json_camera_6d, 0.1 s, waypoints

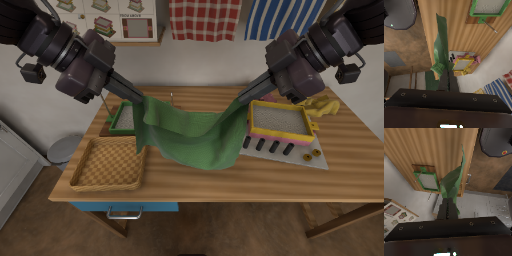R 111 -65 349, -57 38 72, 0 88 -47, 2. L -118 -66 351, 57 39 72, 0 -88 47, 2. Base. Head 0 47. Camera 597, 0 -68 -73
{"right": {"position": [0.111, -0.065, 0.349], "rotation": [0.819, 0.264, 0.509, 0.005, 0.885, -0.466], "gripper": 0.002}, "left": {"position": [-0.118, -0.066, 0.351], "rotation": [-0.820, 0.265, 0.507, 0.004, -0.883, 0.469], "gripper": 0.002}, "base": [0.000, 0.000, 0.000], "head": [-0.001, 0.820]}

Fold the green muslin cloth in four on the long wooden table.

{"right": {"position": [0.113, -0.065, 0.349], "rotation": [0.823, 0.262, 0.505, 0.006, 0.884, -0.468], "gripper": 0.000}, "left": {"position": [-0.117, -0.066, 0.351], "rotation": [-0.821, 0.264, 0.506, 0.004, -0.883, 0.469], "gripper": 0.000}, "base": [-0.001, 0.001, 0.000], "head": [0.003, 0.826]}
